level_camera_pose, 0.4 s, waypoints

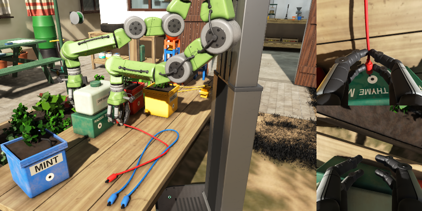R -380 449 1109, 5 100 -1, 12 0 99, 26, tips 18 -21 147, 18 21 146, -18 21 146, -18 -21 146. L -178 494 1008, 0 100 1, -56 1 -83, 0, tips 19 7 148, 18 -10 148, -18 -13 145, -18 14 145. Base. Camera 542, 0 38 92, 100 1 0
R405612527505600499512500599026t500500500i500500500m500500500r500500500 L456624502500600501444501417000t500500500i500500500m500500500r500500500 B500500500

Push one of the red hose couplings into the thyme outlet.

R409623525504600498543500590026 Lt500470480i500540472m500534479r500465479
